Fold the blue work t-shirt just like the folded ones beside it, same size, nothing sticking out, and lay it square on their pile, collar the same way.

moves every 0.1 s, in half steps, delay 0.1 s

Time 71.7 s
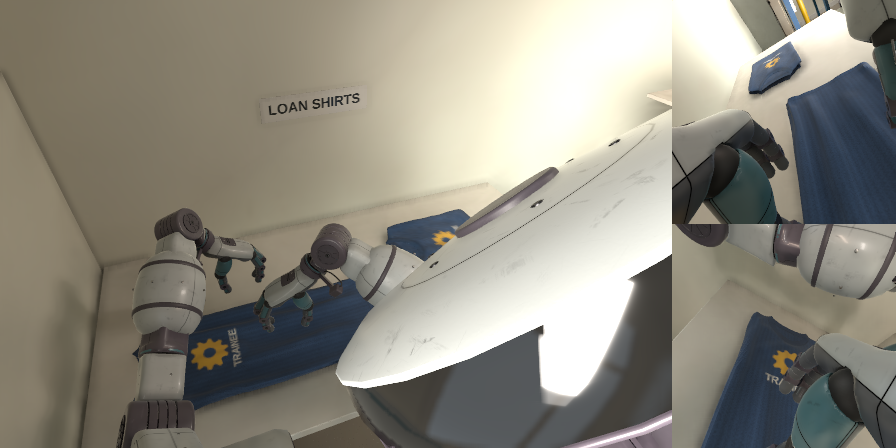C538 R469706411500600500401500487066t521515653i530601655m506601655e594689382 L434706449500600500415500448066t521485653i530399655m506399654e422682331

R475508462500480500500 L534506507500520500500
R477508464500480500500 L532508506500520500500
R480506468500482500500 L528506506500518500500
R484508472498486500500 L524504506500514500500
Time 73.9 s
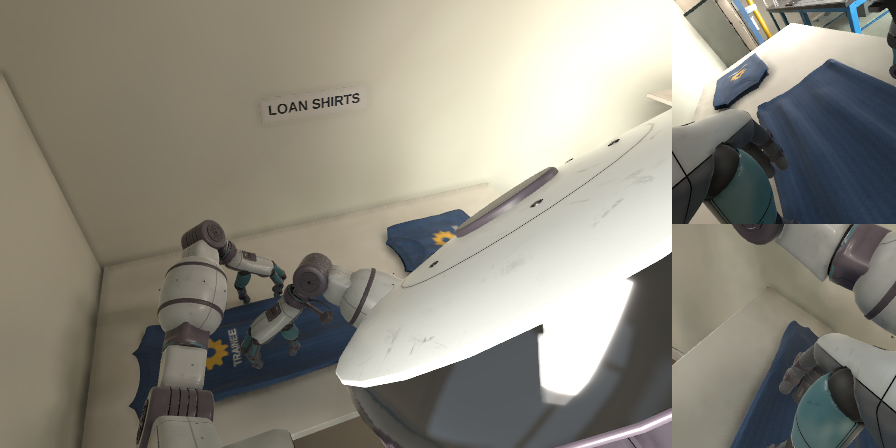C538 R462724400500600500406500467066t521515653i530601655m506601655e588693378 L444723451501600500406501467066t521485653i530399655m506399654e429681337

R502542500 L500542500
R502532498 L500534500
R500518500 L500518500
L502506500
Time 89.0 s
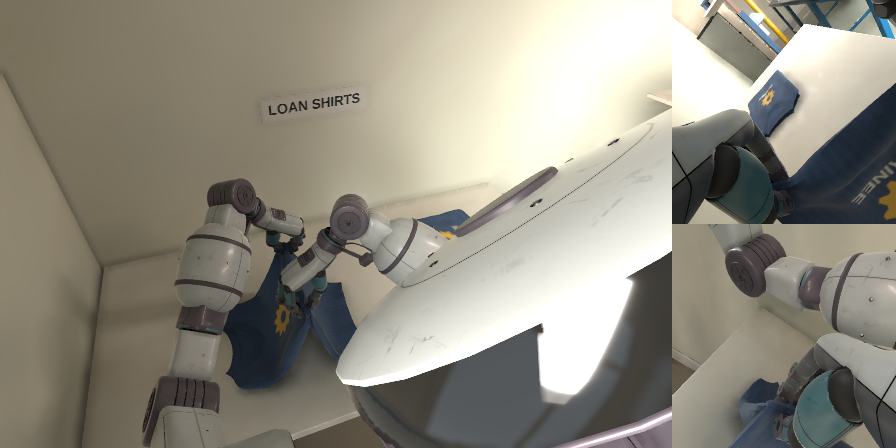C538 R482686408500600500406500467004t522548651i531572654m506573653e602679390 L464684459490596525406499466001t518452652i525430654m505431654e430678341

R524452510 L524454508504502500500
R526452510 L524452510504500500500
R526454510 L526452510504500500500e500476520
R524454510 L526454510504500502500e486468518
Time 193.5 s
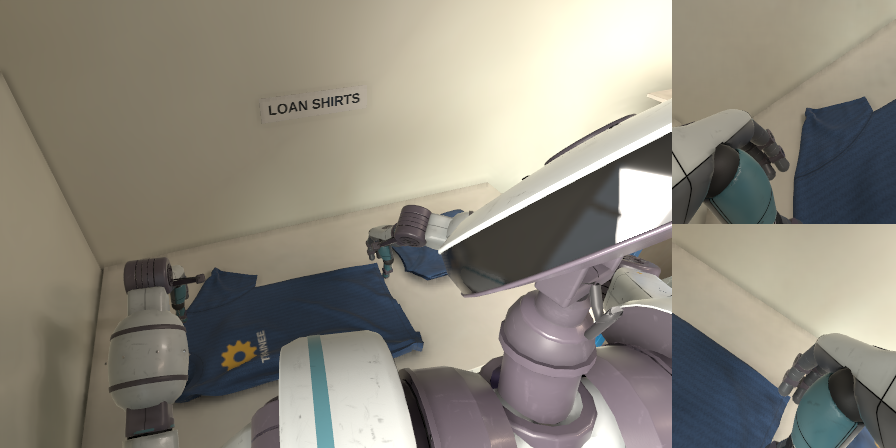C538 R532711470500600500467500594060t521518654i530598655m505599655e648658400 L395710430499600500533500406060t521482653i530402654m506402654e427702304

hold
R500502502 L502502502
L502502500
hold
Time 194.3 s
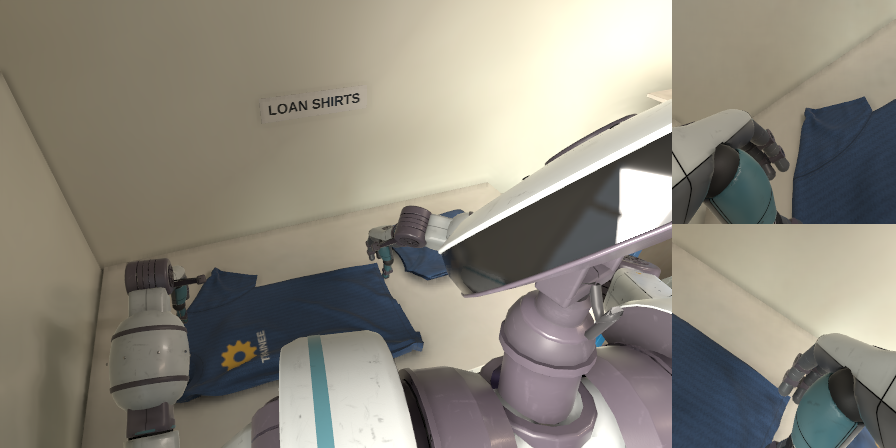C538 R532712470500600500467500594060t521518654i530598655m505599655e648658400 L395711431499600500533500406060t521482653i530402654m506402654e428702304

R498530506 L498530504
R498536506 L498534506500502498500
R498542508 L500540506
R498544508e490512496 L498544508
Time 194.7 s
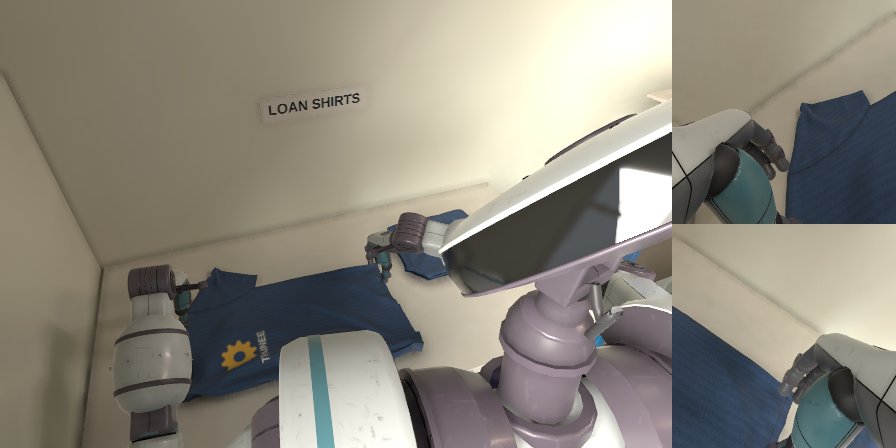C538 R532719471500600500467500594060t521518654i530598655m505599655e647661399 L395718432500600500532500405060t521482653i530402654m506402654e429703303

R498542510 L498544508
R498544508 L498542508
R498544506 L500542506
R496538506 L500538506
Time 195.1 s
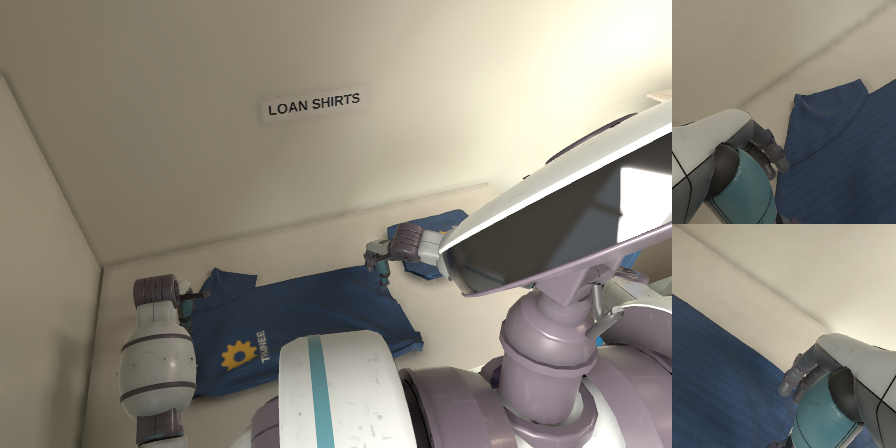C538 R531729473500600500467500594060t521518654i530598655m505599655e645664398 L395728433500600499533499405060t521482653i530402654m506402654e431704303

R498530508 L498530506
R500528504 L498526504
R500516502 L500516502
hold
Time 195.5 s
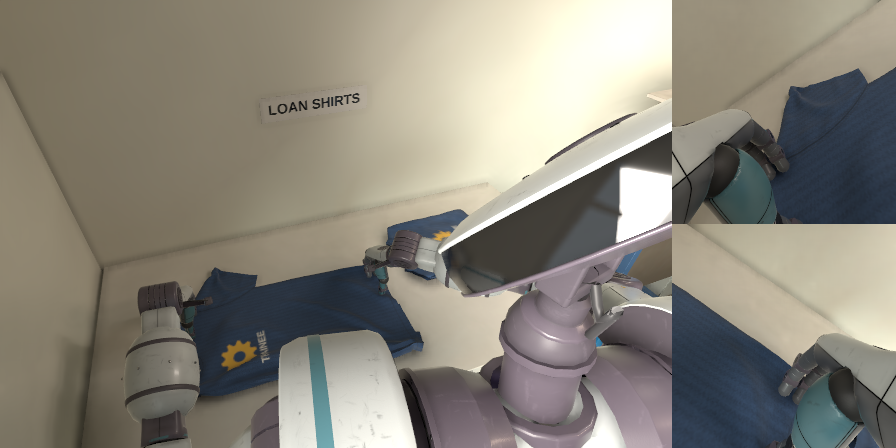C538 R531735475500600500467500594060t521518654i530598655m505599655e643667397 L395734435500600500532499405060t521482653i530402654m506402654e433705303

hold
hold
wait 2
L500498500
R500498500
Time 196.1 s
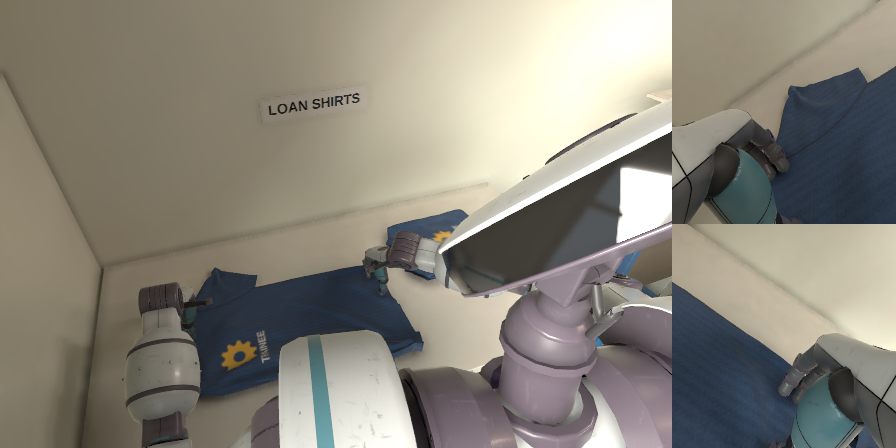C538 R531735475500600500467500594060t521518654i530598655m505599655e643668397 L395734435500600500533500405060t521482653i530402654m506402654e433705303

hold
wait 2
R500502500
R500504500 L500504500
R500506500 L500506500
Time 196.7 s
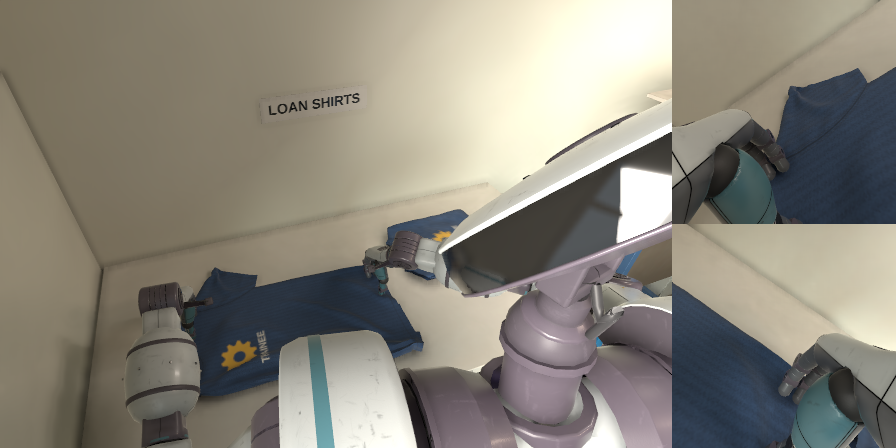C538 R531735475500600500467500594060t521518654i530598655m505599655e643667397 L395734435500600500533500405060t521482653i530402654m506402654e433705303

R500508500 L500508500
R500508500 L500506500
R500508500 L500508500
R500506500 L500508500
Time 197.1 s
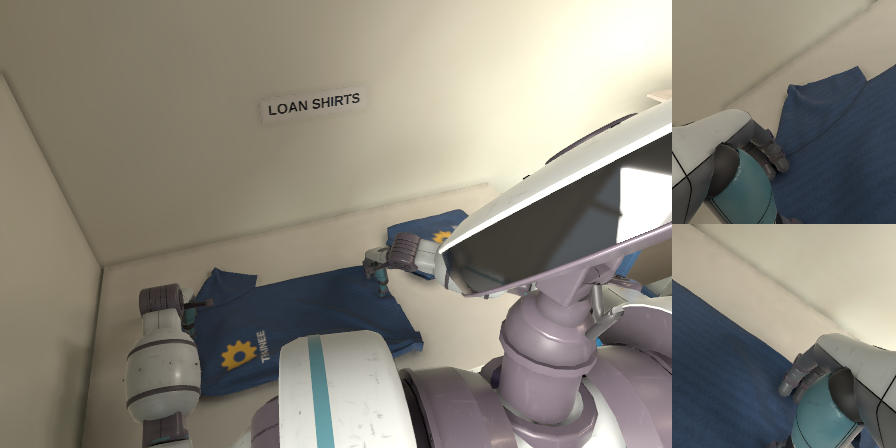C538 R531736475500600500467500594060t521518654i530598655m505599655e642668397 L395735435500600500533500405060t521482653i530402654m506402654e433706303

R500508500 L500508500
Rt501500499m501500500 L500510500
R500508500
hold
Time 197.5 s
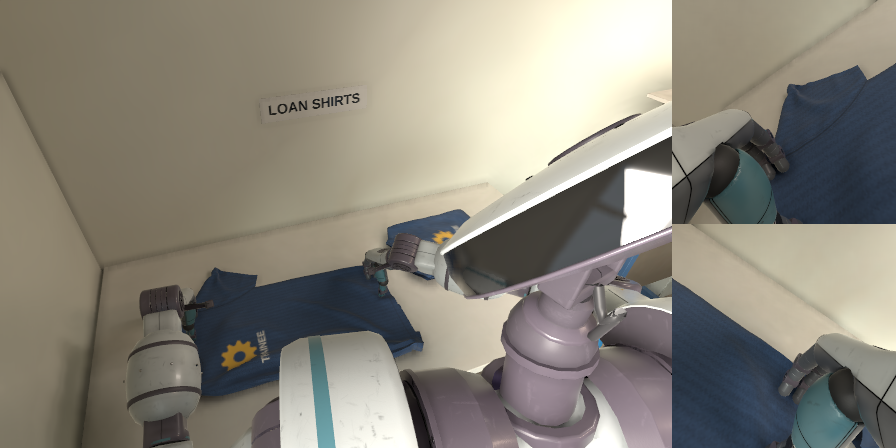C538 R531737475500600500467500594060t521518653i530598655m505598655e642668396 L395736435500600500533500405060t521482653i530402654m506402654e434706303

R500508500
hold
Li500499500
Ri499500500 Li500499501
Rt501500501
Lm501499501
hold
Lt501500500i500498500
Rm499500500
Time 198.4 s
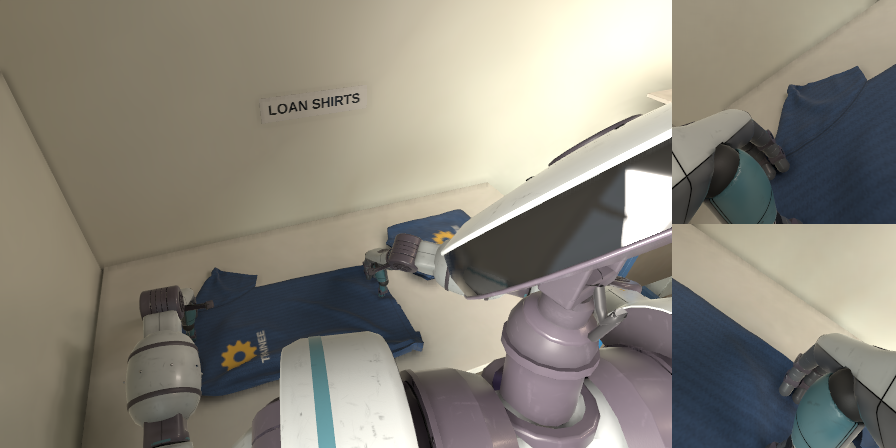C538 R531737474500600500467500594060t521518653i529598655m506598654e642669396 L395736435500600501533501405060t521482653i530402655m506402655e434706302

Ri501500500 L500508500
Rt501501500i501499500 Lt500497500i500502500m499501500
Rt501509499i500494499m500497499 Lt500490499i500507499m499504499
Rt501517498i500489499m501495499 L500510500t501483498i500512499m500506499
Rt502522497i500487498m501493499 Lt501482497i500513498m500507498
R500508502t502524495i500485498m500491499 Lt501484497i500512498m500507499
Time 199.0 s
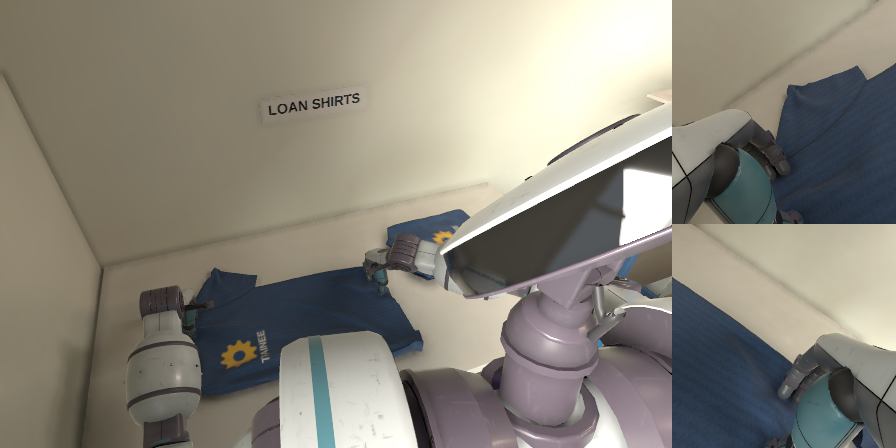C538 R531737474500600500467500594045t521528652i530591654m506595653e642668396 L395736435500600501533501405043t522471652i530409654m506406654e434706302

R500508502t501513497i500490498m500492499 Lt500494499i500507499m500506500
Rt500504499i500496500m500495500 L500508500500500500500t500499500i500502500m500503500
R502506500t499491502i500504501m500501501 Lt499507502i500496501m500499501
Rt499483504i500510502m500505502 Lt499512503i500492502m500496502
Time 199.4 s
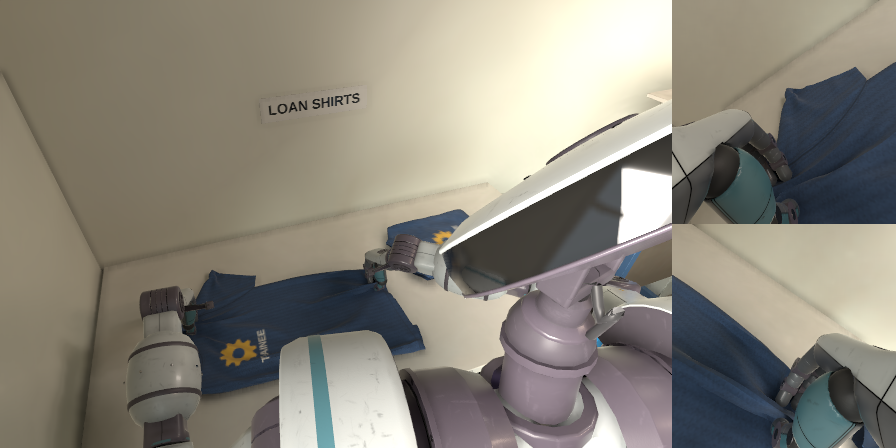C538 R531737475500600501467499594019t523543649i530580652m506586652e642669396 L394736435500600501533501405027t523462651i530418653m506412653e434706302

Rt499482504i500512502m500506502 Lt499513503i500491502m500495502
Rt499484503i500511502m500506502 Lt499512502i500491502
Rt499487501i500507501 Lt499510501i500493501m500497501
Rt499489501i500505501m500503501 Lt500508500m500497500
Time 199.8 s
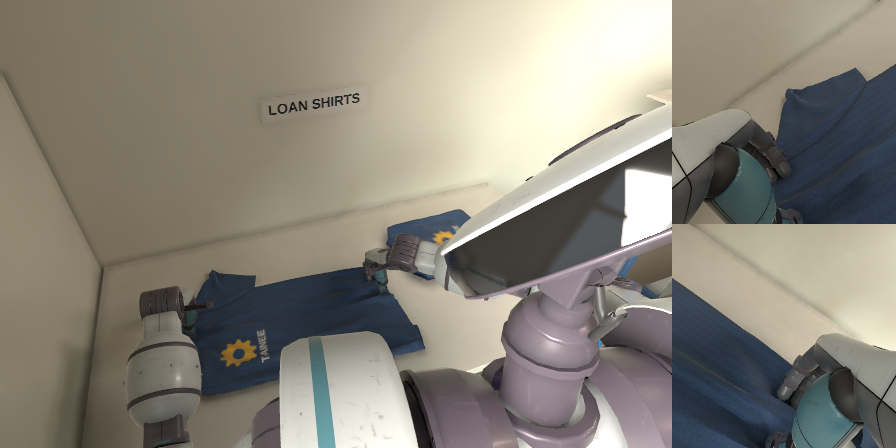C538 R531737475500600501467499594045t521527653i530592655m506592654e642669396 L395736435500600501533501405045t521474653i530409655m506408655e434706302

L500512500i500496500
Ri500502500
Rt501497500
Rt501501500i500499500m499500500 L500510500t500496500i500502500m500503500
Rt501514498i500491499m500496499 Lt501486498i500508499m500504499
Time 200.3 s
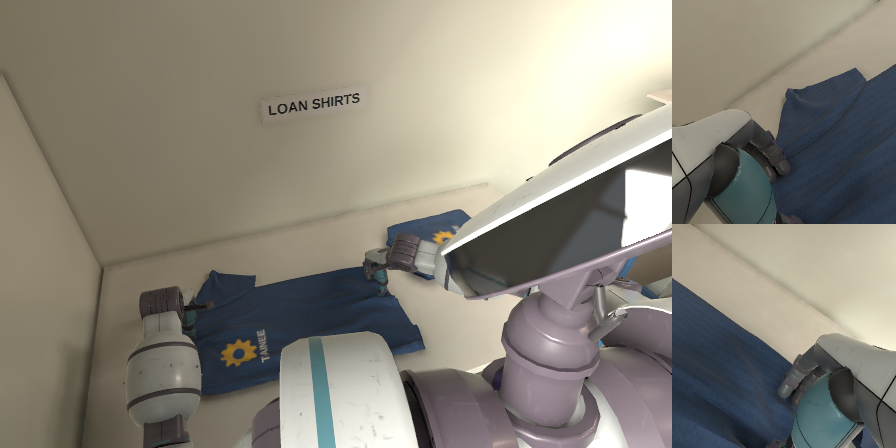C538 R531737475500600500467500594054t521520653i530595655m506593655e642669396 L395736435500600501533501405053t521479653i530407655m506406654e434706302

Rt503528495i500482497m500491498 Lt502472495i500517497m500509498
Rt504540489i500475494m501487496 Lt504463490i500524494m500512497
R500508502t503533490i500479494m500487497 Lt503471491i500520495m500512498
Rt501515495i500489497 Lt501487496i500511498m500508499
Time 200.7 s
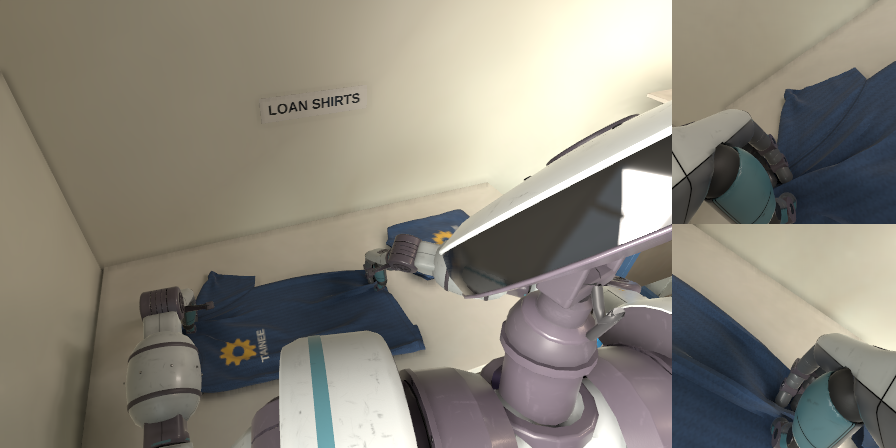C538 R531738475500600500467500594007t524551647i530574651m506582651e642669396 L394737435500600501533501405007t524449647i530426651m506418652e434706302

R500504500t500501501i500496500m500496501 L500506500t499500501i500504500m500504501
Rt499495503i499499501m500499502 Lt499504503i500501501m500501501
R502508500t499492504i500501502m500500502 L502510498t499507503i500499501m500501501
R502510500t499492504 Lt499507503i500498501m500501501
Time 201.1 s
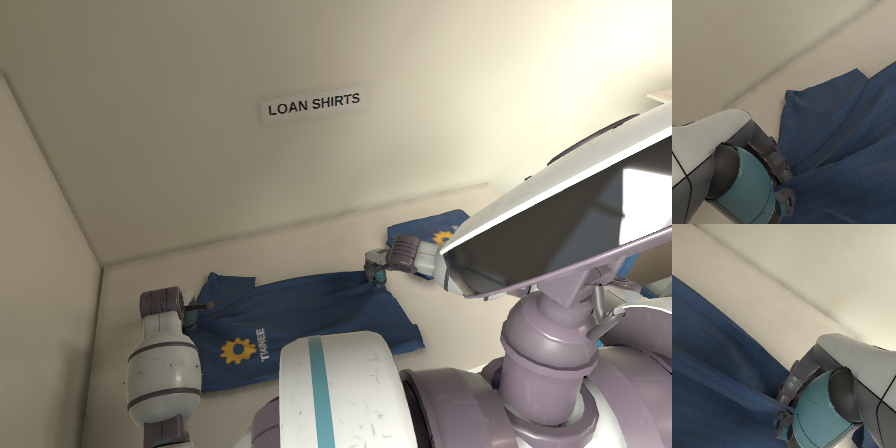C538 R531738475500600501467499594003t523551648i530573652m506577652e642669396 L394737435500600501533501405005t523450649i530427652m506422652e434706302

Rt499493503 Lt499507503i500497502
R500512498t499494502i500503501m500500501 L500512500t499506502m500500501
Ri500503501m500501501 Lt499506502i500497502m500498501
Rt499490502i500507501m500504501 Lt499509501i500493501m500495501
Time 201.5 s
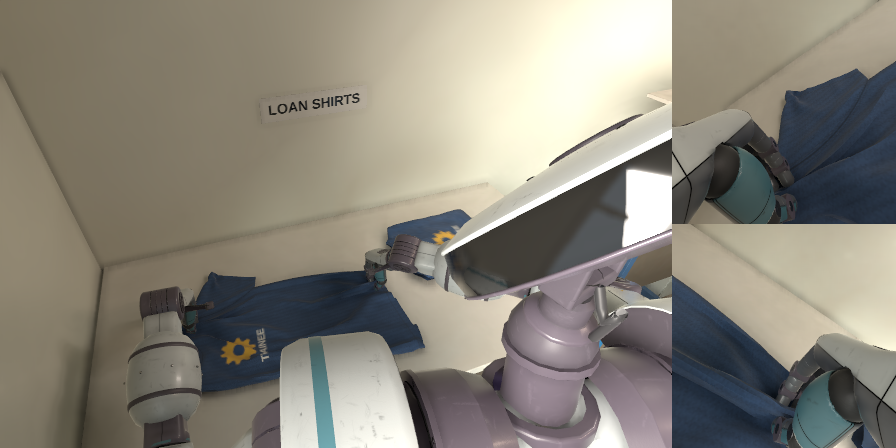C538 R531737475499600501467499594008t522546651i530574653m506577653e642669396 L395736435500600501533501405010t522455651i530427653m506423653e434706302

R502512500t499486502i500511501m500508501 Lt499513502i500489501m500492501
Rt499485502i500511501m500509501 L500512500t500513502i500488501m500492501
Rt499485502i500510501m500509501 Lt500512502i500489502m500493501
R500510500t500486502i500507501m500507501 L500510500t500511502i500492502m500495501
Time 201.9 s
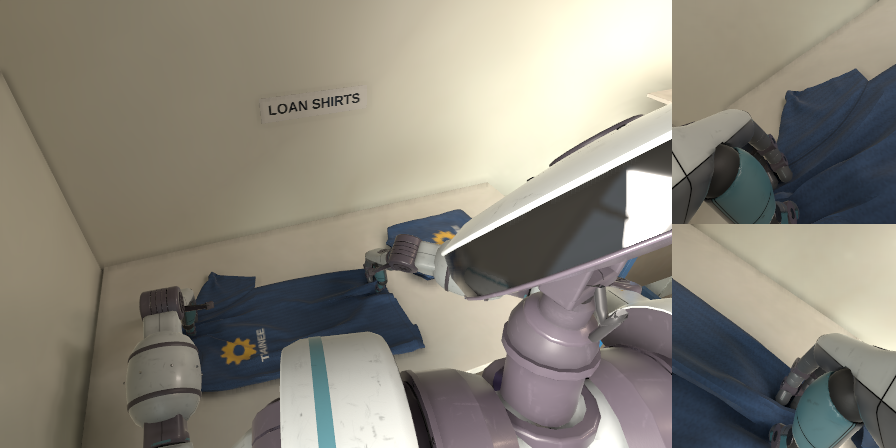C538 R531737475499600501467499594026t522537652i530583654m506583654e642669396 L395736435500600501533501405027t521464652i530417654m506416654e434706302

Rt500487501i500505501 Lt500510501i500494501m500496501
Rt500490501i500503501m500503501 Lt501508501
R500510500t500500501i500498501m500497501 Lt501504500i500499500m500501500
Rt500506500i500498500m500499500 L500510500t501494499i500504499
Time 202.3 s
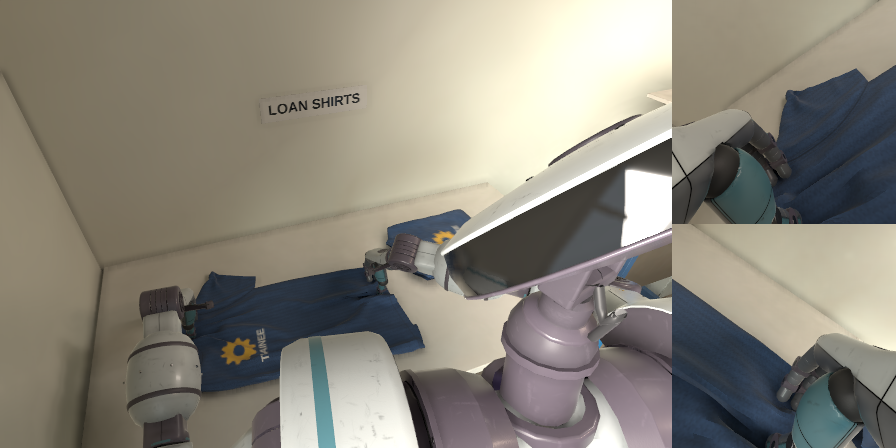C538 R531737474500600500467499594041t521527653i530588655m506588654e642669396 L395736434500600501533501405039t521471653i530412655m506412655e434706302

Rt502520496i500489497m500495498 Lt502482497i500511498m500505499
R502510502t503533490i500480494m500490496 Lt503470492i500518495m500509497
R502508502t503530490i500481494 Lt503469489i500519494m500510496
Rt501514496i500490498m500494499 Lt502483494i500512497m500507498
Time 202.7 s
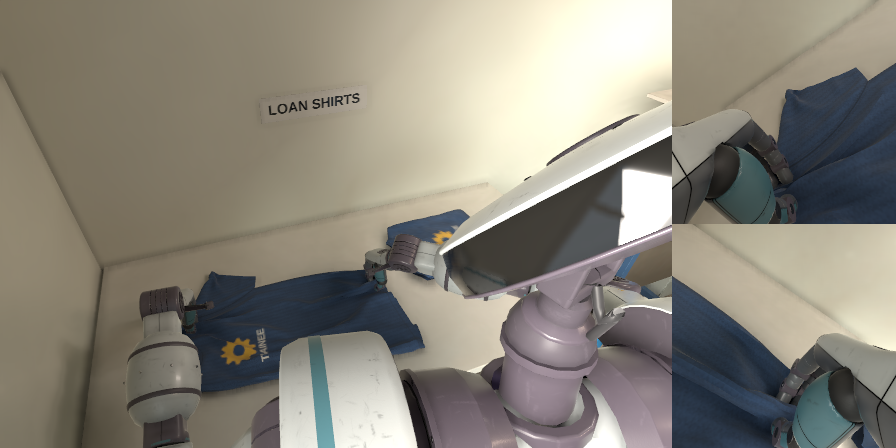C538 R531738475500600500467500594005t523551648i530574651m506580652e642669396 L394737435500600501533501405008t523450649i530426651m506419652e434706302

R500504500t500501501i500497500m500498501 L500506500t500498500i500504500m500502501
R500506498t499496502i499500501m500500502 L500508500t499504503i500500501m500499502
R500508498t499495503i500501501 Lt499505503i500499501
R500510500t499494503i500502502 L502510500t499506503i500498501m500499501
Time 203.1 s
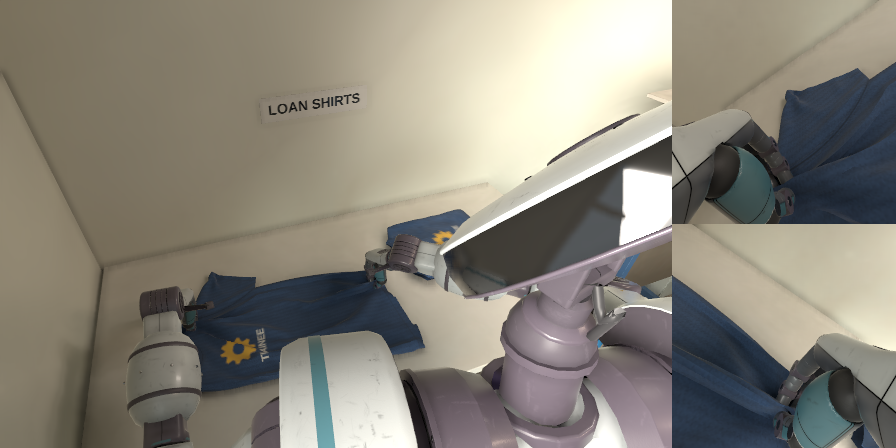C538 R531738475500600501467499594004t523551649i530573652m506577652e642669396 L394736435500600501533501405004t523450649i530427652m506422653e434706302

R500512500t499494503i500503502 L502512500t499505502
Rt499495502m500501502 Lt500505502i500497502
Rt500495501i500504501 Lt500505501m500499501
Rt500492501i500506501m500503501 Lt500508502i500495502m500498502
